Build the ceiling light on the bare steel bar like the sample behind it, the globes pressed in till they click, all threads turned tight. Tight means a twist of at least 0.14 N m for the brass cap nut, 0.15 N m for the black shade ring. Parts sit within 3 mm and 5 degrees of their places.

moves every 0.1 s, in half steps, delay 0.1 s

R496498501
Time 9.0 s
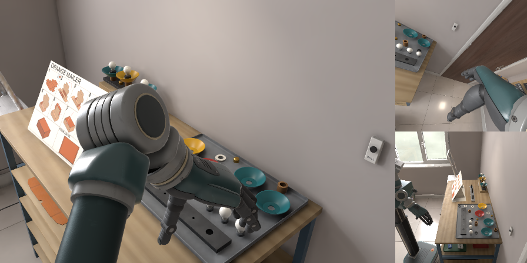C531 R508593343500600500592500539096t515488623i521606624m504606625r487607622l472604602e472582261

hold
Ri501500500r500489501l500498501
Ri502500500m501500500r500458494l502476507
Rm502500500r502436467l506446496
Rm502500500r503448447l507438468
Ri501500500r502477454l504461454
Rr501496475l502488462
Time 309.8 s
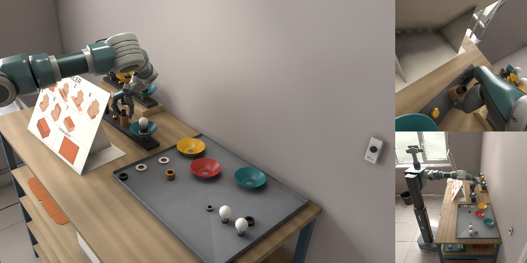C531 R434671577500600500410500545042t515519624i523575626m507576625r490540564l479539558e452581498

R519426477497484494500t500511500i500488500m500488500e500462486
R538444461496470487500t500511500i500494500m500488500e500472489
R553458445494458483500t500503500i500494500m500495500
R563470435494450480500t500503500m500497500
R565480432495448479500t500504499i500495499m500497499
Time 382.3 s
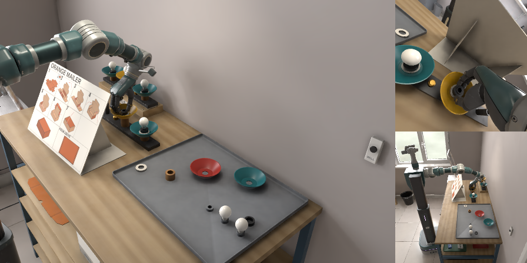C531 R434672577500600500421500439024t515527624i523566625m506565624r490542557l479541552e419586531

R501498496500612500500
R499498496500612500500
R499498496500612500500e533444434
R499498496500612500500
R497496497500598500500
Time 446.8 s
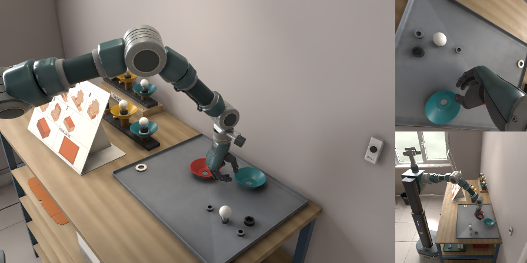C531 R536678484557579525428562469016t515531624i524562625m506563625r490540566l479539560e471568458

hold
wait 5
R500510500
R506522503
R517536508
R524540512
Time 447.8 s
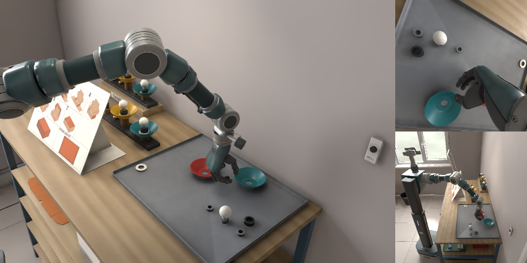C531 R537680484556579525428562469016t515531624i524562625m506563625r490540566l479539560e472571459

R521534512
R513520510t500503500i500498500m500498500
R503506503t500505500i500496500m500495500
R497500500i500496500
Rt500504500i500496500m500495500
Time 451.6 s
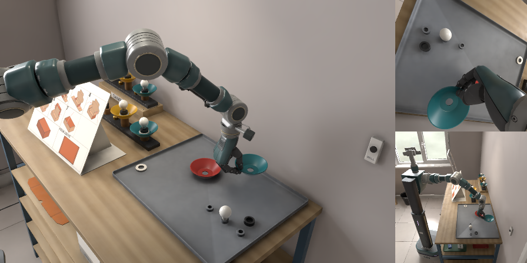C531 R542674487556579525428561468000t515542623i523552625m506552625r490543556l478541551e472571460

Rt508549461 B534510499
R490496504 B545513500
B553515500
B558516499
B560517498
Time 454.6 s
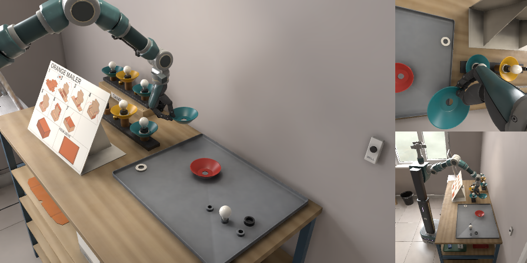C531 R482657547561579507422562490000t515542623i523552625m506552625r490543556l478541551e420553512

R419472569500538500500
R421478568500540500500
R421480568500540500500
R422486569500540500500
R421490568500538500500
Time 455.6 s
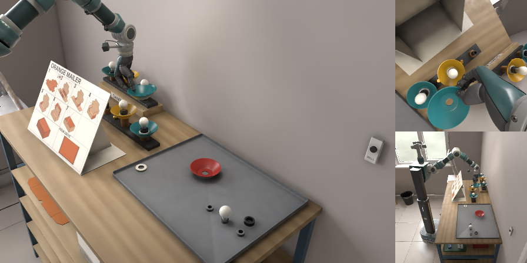C531 R440649583551579466435562544000t515542623i523552625m506552625r490543556l478541551e398544539

R426500565500538500500
R430504561500536500500
R439508552501532499500
R454508536501522499500
R471506522501514501500
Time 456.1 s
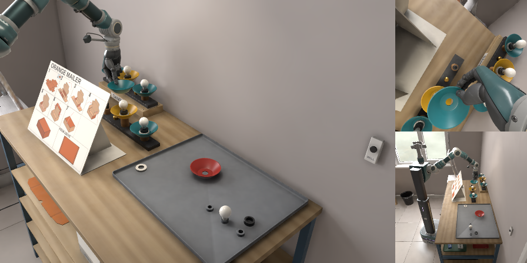C531 R421650599538578450453562562000t515542623i523552625m506552625r490543556l478541551e386548552

R487502507
hold
hold
hold
hold
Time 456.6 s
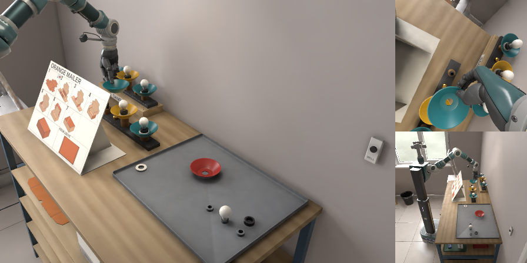C531 R417651603534579449456561566000t515542623i523552625m506552625r490543556l478541551e384549555

hold
hold
R500498494t507549463i493473483m497472478
R501498493
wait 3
R489498503
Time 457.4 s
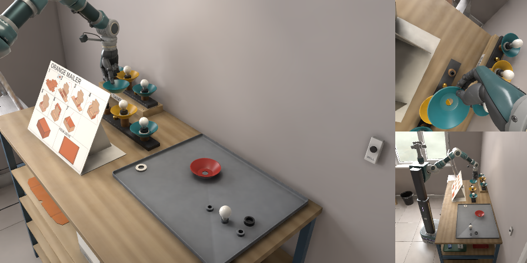C531 R418651602534579449456561566000t515542623i523552625m506552624r490543556l478541551e384549554

R475498509501496501500
R452500521503488503500e493506507
R435506527503482503500e500510506
R431514528504482501500e504514507
R440524525506484497500e499518513
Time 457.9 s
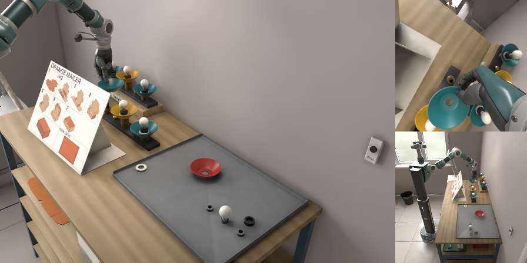C531 R409652607536580452450560563000t515542623i523552625m506552624r490543556l478541551e382549555

R459544513507490490500e493522519
R477560500507496484500e490528521
R489564495507498481500e489530523
R491556494505498483500e486530523
R496540496504500490500e495528517
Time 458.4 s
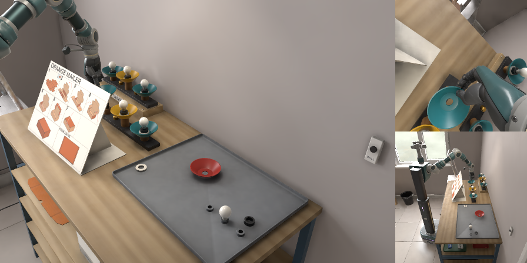C531 R400665611548578460451562562000t515542623i523552625m506552624r490543556l478541551e380554559

R500526497e504524510
R504514499501500499500e511520505
R506506500e510516504
R504502499
R507502498500500503500
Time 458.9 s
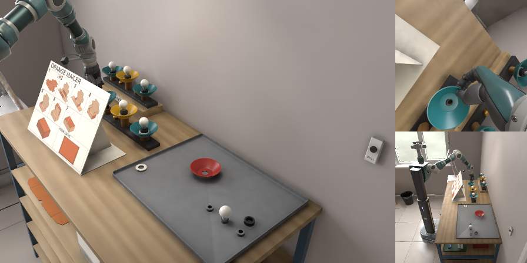C531 R400672611552576461454563563000t515542623i523552625m506552624r490543556l478541551e379558562

R507500498497500511500
R510498498495500520500
R510498498493500521500
R507500498495500520500
R501506496496500513500
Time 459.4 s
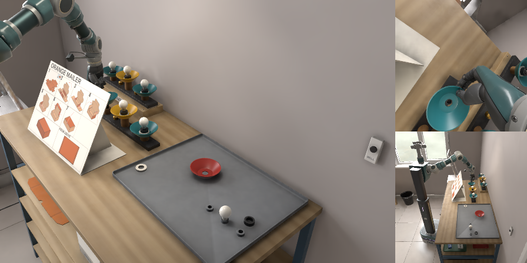C531 R402672612543580458448560561000t515542623i524552625m506552625r490543556l478541551e387562560

R499512496t507548464m497471477
R498512493
hold
hold
R501502493
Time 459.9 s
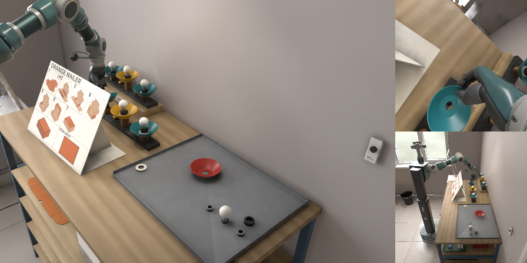C531 R402673612539581457445558560000t515543623i524553625m506553625r490543556l478541551e390565559

R501500493
R501494493
R500482492
R498466493
R499452496
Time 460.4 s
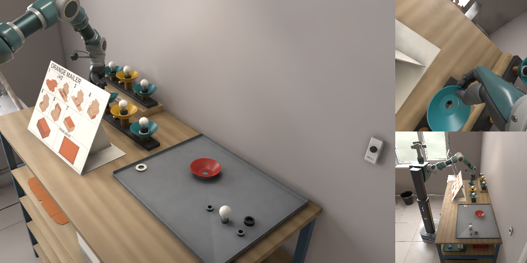C531 R402672612539581456445558560000t515542623i524553625m506553625r490543556l478541551e391564559

R497454497
R497468497
R497484497
hold
hold
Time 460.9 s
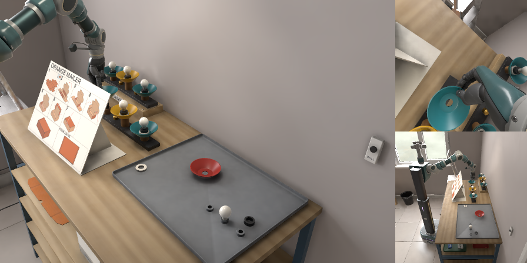C531 R402663611538582457445558560000t515542623i524552625m506552625r490543556l478541551e391558556

hold
Rt506547465m497470476
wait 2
R494504497507498501500
R489512495513498501500
R487520493510498490500
R486526495505498480500
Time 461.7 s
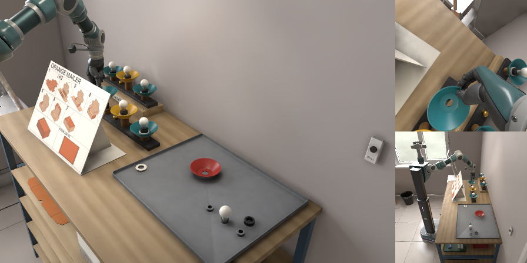C531 R401665611539584461444555562000t514542623i524552625m506552625r490543556l478541551e390557556

R489530497502498480500
R494528497500500486500
R501518496
R506510497
R507504496
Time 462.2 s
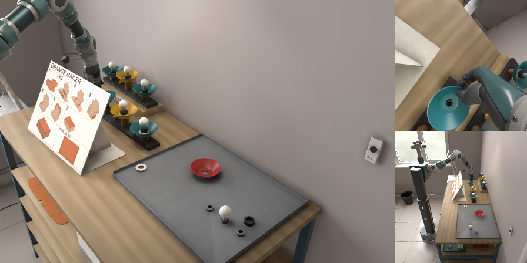C531 R399671612549578462451561562000t514542623i524552625m506552625r490543556l478541551e382558561

R506502497
R504498499502500510500
R506494497502500518500
R507492496500500523500
R507494496500500523500
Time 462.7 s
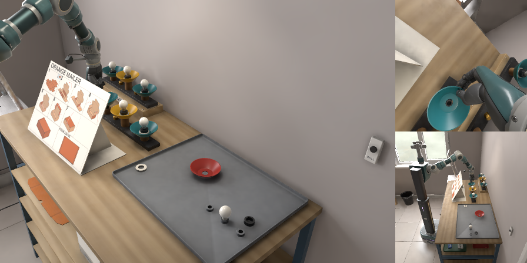C531 R401672612544582463447557563000t514542623i524552625m506552625r490543556l478541551e388560559

R503502497500500514500
R497508497
R496508496
hold
Rt506547466m497470475
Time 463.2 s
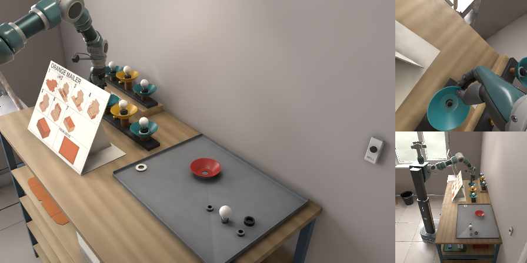C531 R402674612535586463441551563000t514542623i524552625m506552625r490543556l478541551e395564556

hold
hold
R499504499
R499510499
R499512496
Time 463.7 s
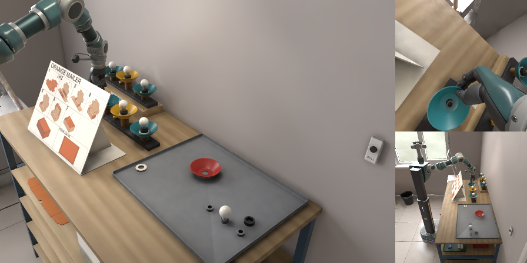C531 R402674612535586463441551563000t514542623i524552625m506552625r490543556l478541551e395564556

R499510496t504538477i494479488m498476483
R499506496t500514494i498492497m499491495
Rt500499500i500501500m500501500
Rt500499500i499502500
Rt500499500i500502500m501502500
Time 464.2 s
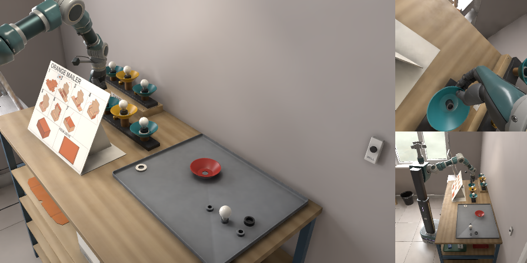C531 R402677612535586463441551563000t515540623i524553625m505553625r490543556l478541551e395566557

Rt500499500i500502500m500502500
Rt500495500i500505500m500506500r500499501l500499501
Rt500492500i500507500m500508499r500499502l501497503
Rm500506500r500498506l500498505
Rr500499504
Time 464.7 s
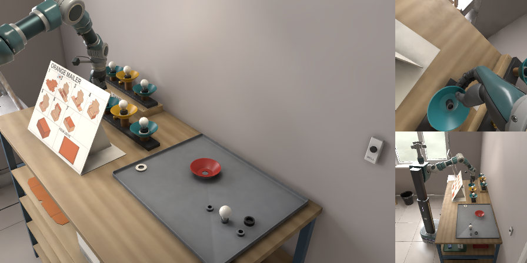C531 R402677612535586463441551563009t515535624i524559625m506559625r490542557l478540552e395566557

R496490499t500499501r500499507l500500503
R490480504l500501503
R487458510500498500500l501501503
R487438510501496501500t500499500i500501500m500501500r500500502l501500502
R496416501503492503500t500494500i500506500m500506500
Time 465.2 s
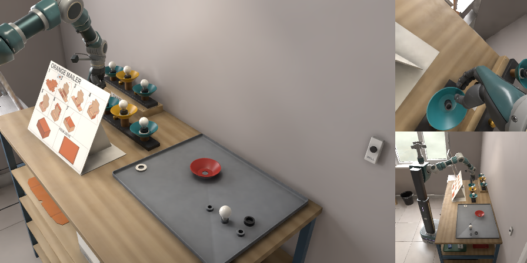C531 R400673613535586463441551562016t515531625i524562625m506563625r490541565l478540558e394564557

R513404487504484504500t500488500i500512500m500512500l500499501
R533414465506476506500t500484500i500516500m500516500
R551442444506470508500t500487500l500500501
R562468430504466510500i500507500
R568486424506462511500
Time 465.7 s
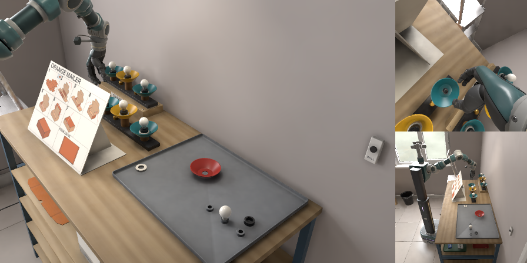C531 R406652608536589473429545554047t515516625i524578625m506578625r490541566l478539559e402552543

R568494421506462511500
R566496420504462510500
R568496418504462510500
R571498418503462511500
R575500417502462513500
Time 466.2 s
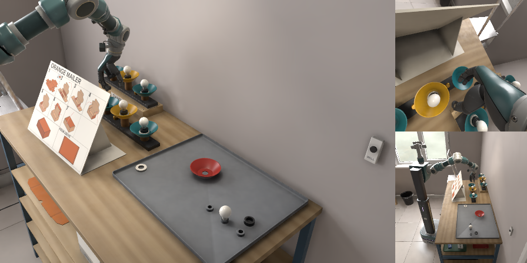C531 R425651588534594490411535528052t514513625i524580625m506580625r490541566l479539560e416553523

R578500414502462513500
R578502411502464513500
R576504410500464511500
R575506411499464510500
R576506412499466510500
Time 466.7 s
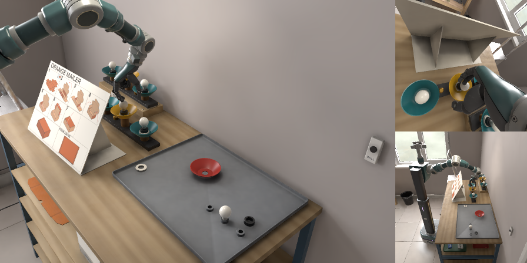C531 R445652566524597501403524496052t514513625i524580625m506580625r490541566l479539560e422556511

R576508412499466510500
R573510412496466510500
R568514410494466509500e517544500
R559522407494464509500e517546500
R538536403494464509500
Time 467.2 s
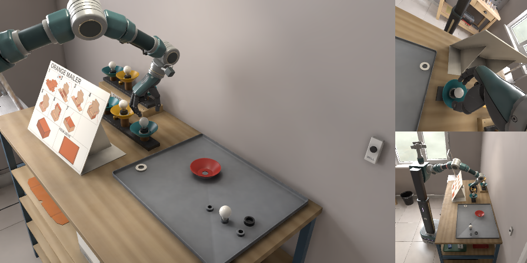C531 R464655543513599505407514466052t514513625i524580625m506580625r490541566l479539560e426563507

R517548402493466510500
R491558408493468510500
R472566417493470507500
R459570427494474506500
R454568439496480504500
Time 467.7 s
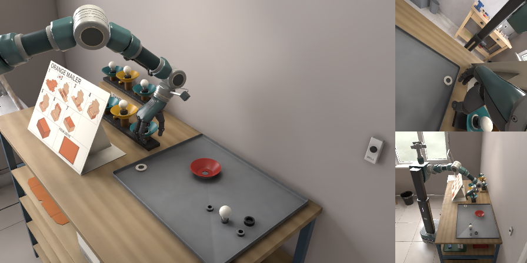C531 R467669518502600502421503439052t515513625i524580625m506580625r490541566l479539560e428568505

R461554457496488501500
R474538475
R486520489
R493508496500500500500
hold
